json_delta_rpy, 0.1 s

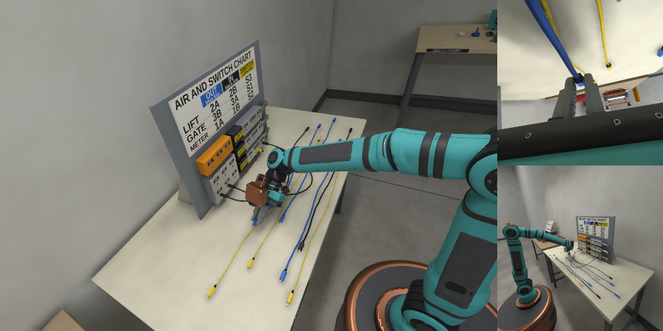R 641 -46 59, 26 71 -66, -94 35 0, 14. Camera 409 413 756, 34 -68 -65, -93 -34 -13

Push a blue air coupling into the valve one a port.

{"arm": {"position": {"x": 7.5, "y": -4.9, "z": 5.8}, "rotation": {"roll": 0.3, "pitch": -0.4, "yaw": -5.8}, "grip": 0.00}}
